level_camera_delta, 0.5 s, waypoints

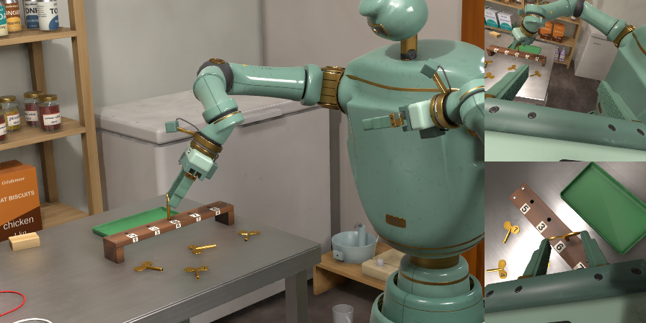R -174 543 1671, -56 82 -11, -16 3 99, 48. L 270 353 1525, -64 25 73, 76 1 66, 110. Camera 637, -1 27 96, 100 4 0

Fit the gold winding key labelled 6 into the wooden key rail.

R500511500500500500487 L500500500
